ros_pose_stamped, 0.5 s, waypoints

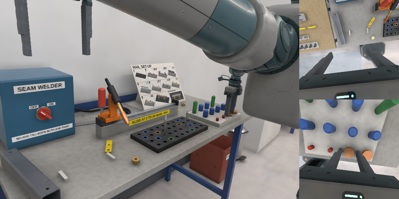R 391 -466 37, 0 0 -100, -1 -100 0, 55. L 419 509 399, 0 0 -100, 0 -100 0, 128. Base. Camera -98 726 444, 67 -69 -28, -71 -71 6
right_pose: {position: {x: 0.3907, y: -0.4661, z: 0.0370}, orientation: {x: 1.000, y: -0.004, z: 0.002, w: 0.001}}
right_gripper: {position: 0.0553}
left_pose: {position: {x: 0.4194, y: 0.5086, z: 0.3990}, orientation: {x: 1.000, y: 0.000, z: -0.001, w: 0.000}}
left_gripper: {position: 0.1280}
base: {forward: 0.0000, left: 0.0000, turn_left: 0.000}

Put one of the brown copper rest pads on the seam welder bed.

right_pose: {position: {x: 0.3903, y: -0.4659, z: 0.0370}, orientation: {x: 1.000, y: -0.004, z: 0.001, w: 0.001}}
right_gripper: {position: 0.0153}
left_pose: {position: {x: 0.4190, y: 0.5088, z: 0.3991}, orientation: {x: 1.000, y: 0.000, z: -0.001, w: 0.001}}
